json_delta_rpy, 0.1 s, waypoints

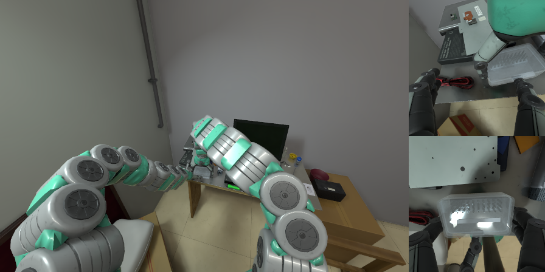R 666 -223 20, 0 0 -100, -47 -88 0, 98, tips 0 -58 146, 12 57 147, -12 57 146. L 682 -147 40, 66 -38 -65, -63 -75 -20, 126, tips 0 77 144, 12 -74 147, -12 -74 147. Camera 34 -28 750, 79 -26 -56, -32 -95 0

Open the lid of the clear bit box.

{"right": {"position": {"x": -2.1, "y": 0.7, "z": -6.6}, "rotation": {"roll": -0.2, "pitch": 0.3, "yaw": -0.6}, "grip": 0.66, "thumb": {"thumb_x": 0.0, "thumb_y": 25.4, "thumb_z": 0.5}, "index": {"index_x": 0.0, "index_y": -21.8, "index_z": 0.4}, "middle": {"middle_x": 0.0, "middle_y": -21.8, "middle_z": 0.4}}, "left": {"position": {"x": 2.3, "y": 0.2, "z": 6.3}, "rotation": {"roll": -1.0, "pitch": 0.1, "yaw": 0.9}, "thumb": {"thumb_x": 0.0, "thumb_y": -3.3, "thumb_z": 1.3}}}
